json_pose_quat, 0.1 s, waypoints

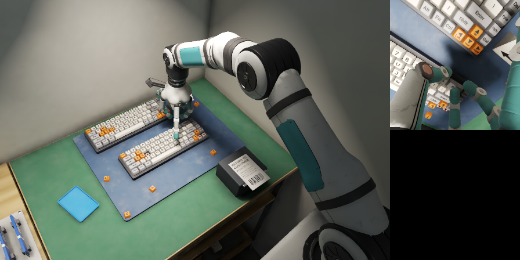R 729 -99 73, 0 1 -100, -33 -94 -1, 27, tips 0 -21 147, 113 -37 129, 13 18 146, -13 17 147, -112 -36 130. Base. Camera 107 382 895, 48 -45 -75, -63 -77 5
{"arm": {"position": [0.729, -0.099, 0.073], "rotation": [0.004, -0.986, 0.167, 0.001], "gripper": 0.027, "thumb": [0.000, -0.021, 0.147], "index": [0.113, -0.037, 0.129], "middle": [0.013, 0.018, 0.146], "ring": [-0.013, 0.017, 0.147], "little": [-0.112, -0.036, 0.130]}, "base": [0.000, 0.000, 0.000]}

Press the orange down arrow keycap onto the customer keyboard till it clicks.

{"arm": {"position": [0.762, -0.203, 0.070], "rotation": [-0.001, -0.991, 0.137, 0.001], "gripper": 0.026, "index": [0.112, -0.036, 0.129], "middle": [0.012, 0.017, 0.147], "little": [-0.112, -0.036, 0.129]}}
